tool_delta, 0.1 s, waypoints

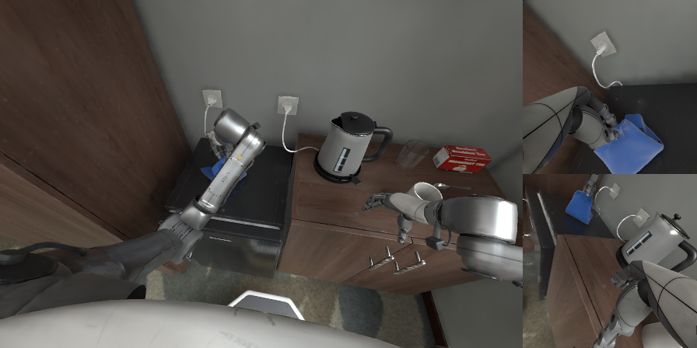R 360 553 244, 2 100 -5, -42 5 90, 104, tips 9 -10 133, 25 112 135, 6 113 135, -11 113 131. L -134 543 517, 0 100 -1, 61 -1 -80, 0, tips 17 -42 135, 25 -57 136, 5 -58 135, -11 -52 132. Base. Head 10 52. Camera 1415, 0 79 61, 100 0 0

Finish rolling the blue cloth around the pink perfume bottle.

R500500500500499499500t500500500i500500500m500500500r500500500 L497428526501500505500t506460479i495524488m500512494r500500500 B501499500 E497500
